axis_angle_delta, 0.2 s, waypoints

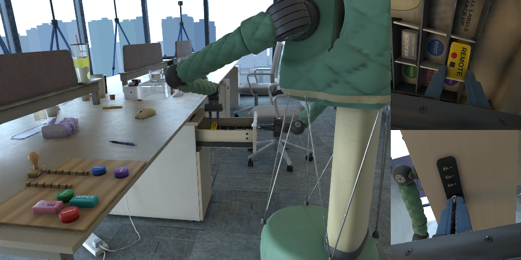R 450 -251 605, 87 49 0, 0 0 -100, 4. L 724 -144 625, 0 1 -100, 87 49 0, 33. Base. Camera -411 1295 1140, 64 -71 -29, -75 -66 -5

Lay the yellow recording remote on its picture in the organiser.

right position: 0.0 -0.1 0.0; rotation: 0.19 0.72 -0.67 0.1; gripper: 0.0
left position: 0.0 0.1 -0.1; rotation: 0.27 -0.88 0.38 0.1; gripper: 2.3
